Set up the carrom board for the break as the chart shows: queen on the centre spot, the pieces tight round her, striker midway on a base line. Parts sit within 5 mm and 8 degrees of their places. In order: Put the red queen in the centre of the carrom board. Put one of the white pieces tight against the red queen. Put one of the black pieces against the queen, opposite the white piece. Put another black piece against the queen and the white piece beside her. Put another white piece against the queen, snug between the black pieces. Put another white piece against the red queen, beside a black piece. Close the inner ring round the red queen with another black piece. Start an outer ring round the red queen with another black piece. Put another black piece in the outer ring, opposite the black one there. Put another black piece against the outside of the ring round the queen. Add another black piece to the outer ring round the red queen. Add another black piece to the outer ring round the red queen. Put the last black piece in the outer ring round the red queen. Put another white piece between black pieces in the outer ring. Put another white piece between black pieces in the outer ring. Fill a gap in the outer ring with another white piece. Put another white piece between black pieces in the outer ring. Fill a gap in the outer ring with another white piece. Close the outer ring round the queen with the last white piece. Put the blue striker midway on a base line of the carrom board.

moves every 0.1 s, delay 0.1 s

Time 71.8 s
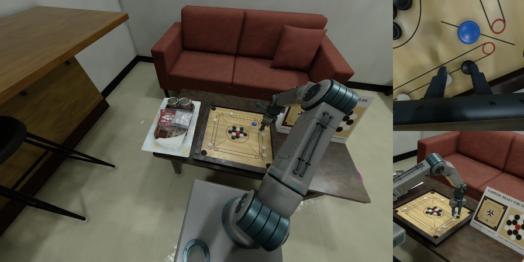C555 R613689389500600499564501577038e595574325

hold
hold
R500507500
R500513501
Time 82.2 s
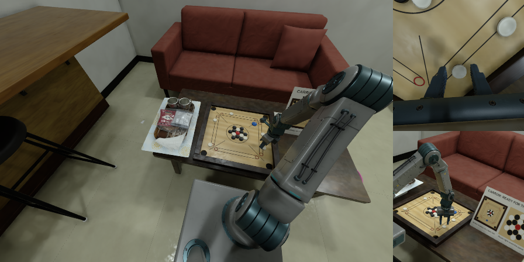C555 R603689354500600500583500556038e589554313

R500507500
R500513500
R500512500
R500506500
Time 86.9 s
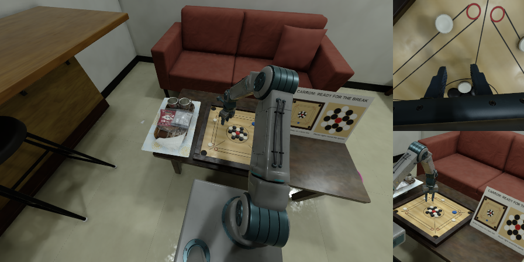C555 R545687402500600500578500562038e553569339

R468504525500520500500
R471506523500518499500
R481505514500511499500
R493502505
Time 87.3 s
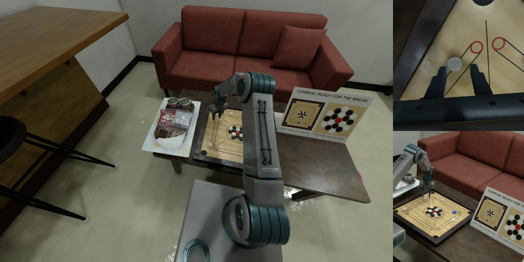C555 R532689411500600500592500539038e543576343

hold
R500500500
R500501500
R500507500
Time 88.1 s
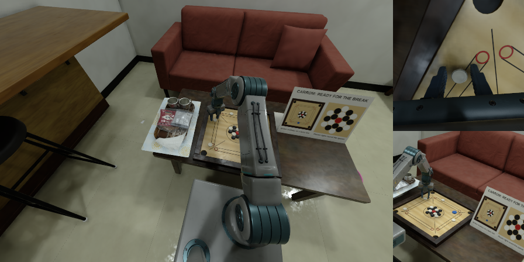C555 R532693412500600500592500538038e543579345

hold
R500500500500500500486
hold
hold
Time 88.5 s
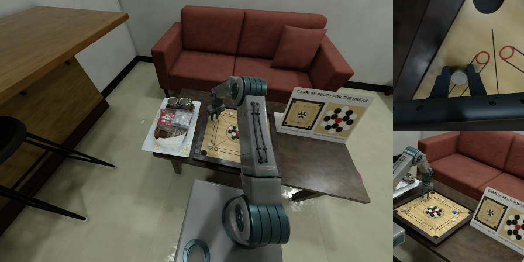C555 R532693412500600500592500538027e543579345

hold
R500500500500500500496
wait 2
R512488496
R524478492500501500500
R533480490501507501500
R533492489500513500500
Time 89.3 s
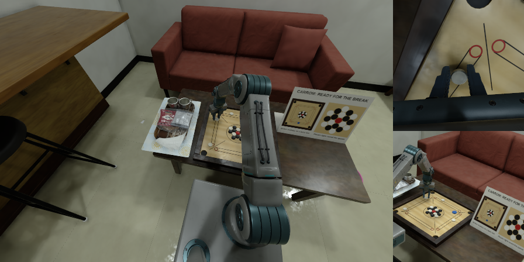C555 R538688410500600500593500537027e548573342

R534498489499517500500
R534499489500518500500
R535500489500518500500
R534501489500517500500
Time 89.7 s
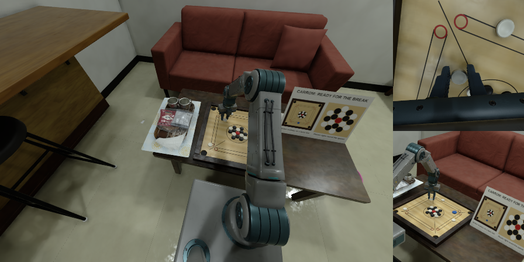C555 R552687405500600500599500514027e554569339

R534502490500517500500
R533503489500518500500
R534504489500518500500
R531504490500516500500
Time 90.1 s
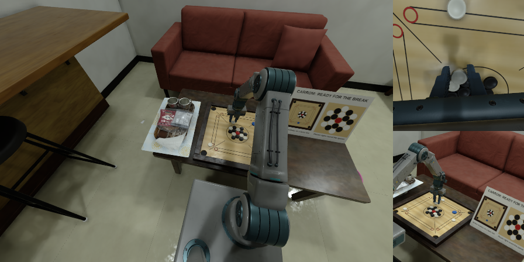C555 R566688401500600500599500488027e559568338

R521503493500510500500
hold
R501500500500501499500
hold
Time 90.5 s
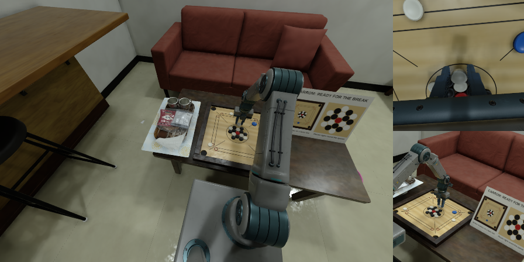C555 R573689398500600500597500477027e561568337

hold
R500507499
R499514498
R499513497
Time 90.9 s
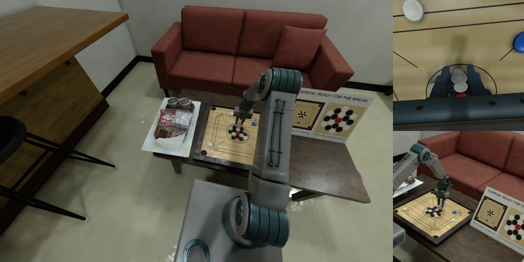C555 R573691398500600500597500476027e561570338

R499505497
R500501498
R500501499500500500511
hold
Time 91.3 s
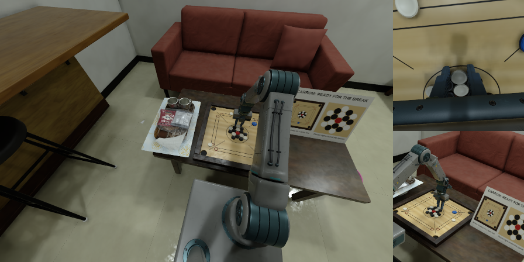C555 R572693397500600500597500476027e561570338

hold
hold
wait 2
R499488511
R497479524
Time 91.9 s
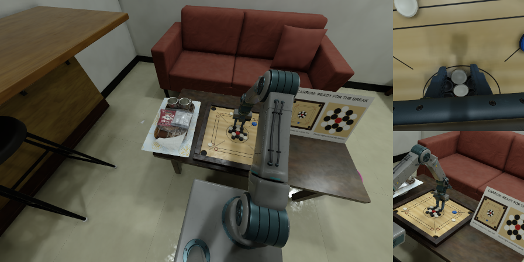C555 R572693397500600500597500476038e561570338

R491481536
R485493542
R481503545
R482507542
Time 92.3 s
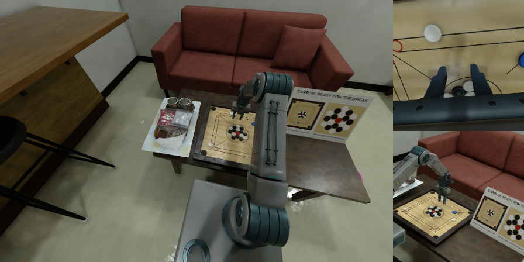C555 R568687413500600500597500476038e557579343

R488506527
hold
hold
R500500500
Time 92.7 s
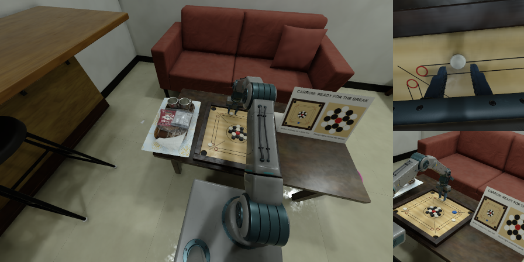C555 R564689422500600500597500476038e555586346

hold
R500501500
R500507500
R500513500
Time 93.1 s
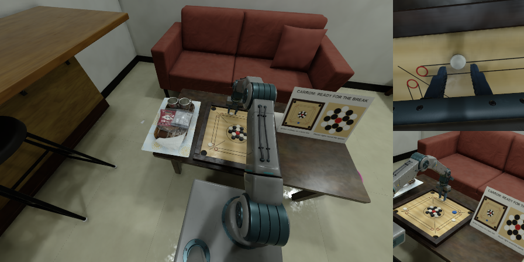C555 R564690422500600500597500476038e555587347

R500512500
R500506500
hold
hold
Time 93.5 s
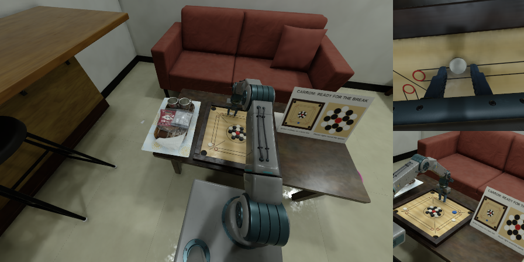C555 R564693422500600500597500476038e555589347

R500500500500500500486
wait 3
R500500500500500500495
hold
hold
R500489487
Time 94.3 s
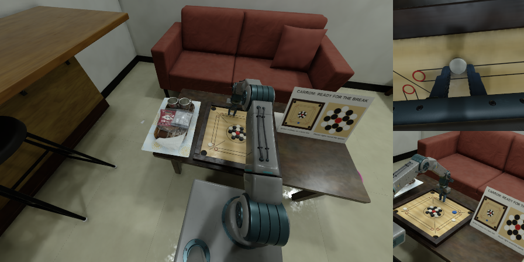C555 R564693422500600500597500476027e555589347

R500479474
R501479461
R501492454
R501498449
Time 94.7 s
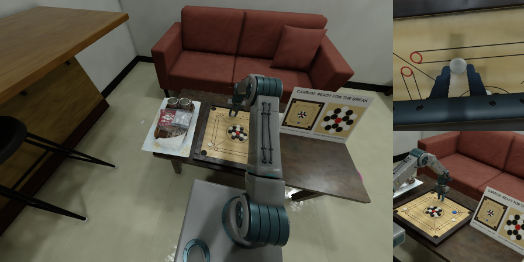C555 R564687410500600501597500476027e556572340

R500498449
R500499449
R501501449
R501502449
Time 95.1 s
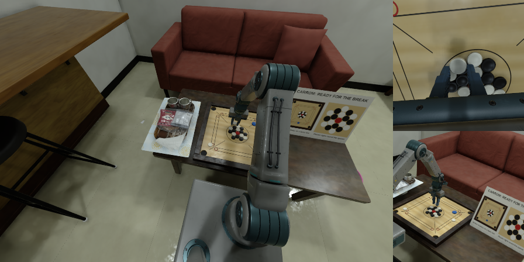C555 R564687390500600501597500476027e556559333

R501503450
R500504450
R501505453
R500503470
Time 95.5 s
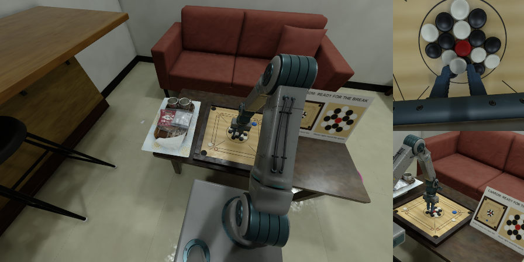C555 R564688369501600501597500476027e557552326

R500501488
hold
hold
R500507501
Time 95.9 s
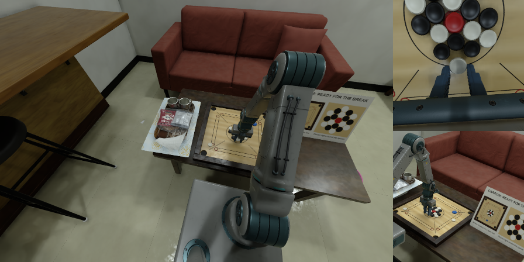C555 R564689363501600500597500476027e557551326

R500514502
R501513503
R501506503
R501501502
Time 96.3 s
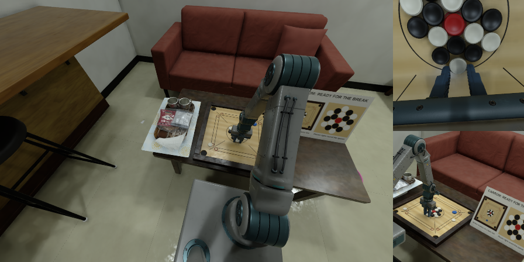C555 R565693364500600500597500476027e558555328

R500501502500500501511
R500500501
R500500500500500500500
hold
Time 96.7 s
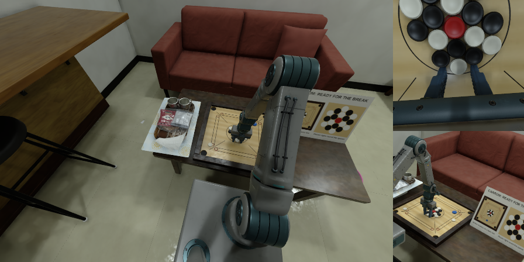C555 R565693365500600500597500476038e559555329

hold
hold
R497488496
R490479492500501500500
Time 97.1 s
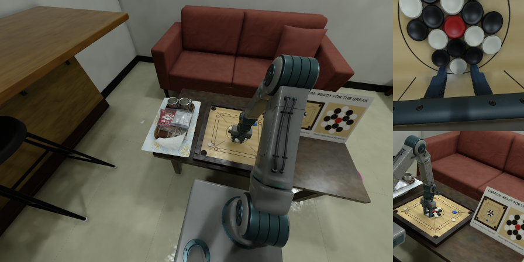C555 R564693365500600500597500476038e558554328

R473481491500507500500
R457492492500514500500
R448498493500518500500
R447500493500518500500
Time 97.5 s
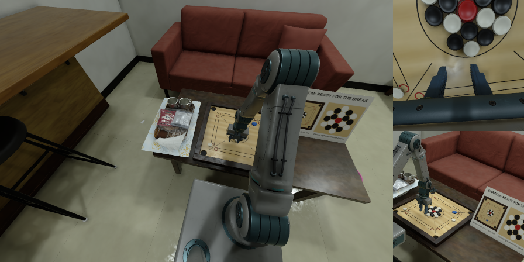C555 R552687361500600500593500464038e546548324

R447502493500518500500
R447503493500518500500
R447504493500518500500
R451505493500517500500
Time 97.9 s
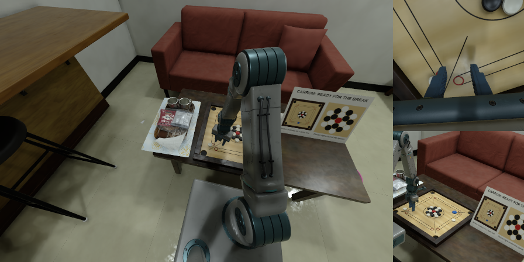C555 R530688359500600501581500441038e527549323

R469504495500511500500
R488502498
hold
hold
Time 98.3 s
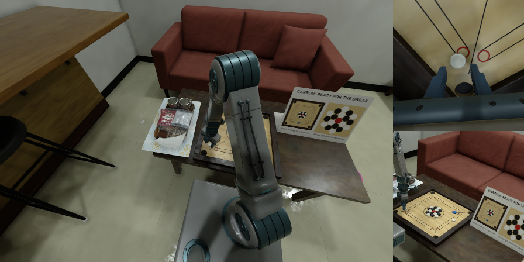C555 R519689357500600500572500431038e520550322

R501507501
R501513501
R500512500
R500505500
